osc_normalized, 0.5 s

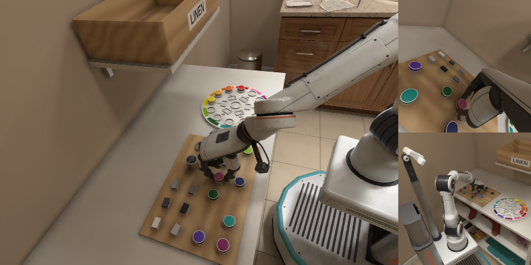R 486 344 834, 0 1 -100, 95 30 0, 14, tips 21 41 177, 22 91 179, 9 62 105, -14 57 94, -30 55 84. Camera 282 663 1438, 43 -54 -72, -85 -52 -11

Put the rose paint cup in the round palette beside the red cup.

[-0.002, 0.000, 0.053, 0.000, 0.000, 0.000, 1.00, 0.006, 0.027, -0.011, 0.010, -0.066, -0.018, 0.000, -0.002, -0.032, 0.000, 0.000, -0.025, 0.003, 0.008, -0.023]
